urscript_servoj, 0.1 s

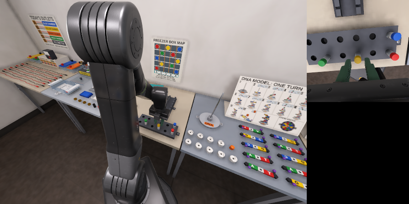R joints 38 21 114 0 45 12, 283 -253 882, 1 0 -100, -76 -65 0, 31. Torso joints 395. Base. Camera -94 -37 1443, 67 -32 -67, -43 -90 0
servoj([0.6546, 0.3675, 1.9819, 0.0015, 0.7865, 0.2126])
rq_move(184)
set_torso([0.395])
set_base([0.000, 0.000, 0.0000])

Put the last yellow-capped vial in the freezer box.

servoj([0.6528, 0.3999, 1.9966, 0.0018, 0.7405, 0.2142])
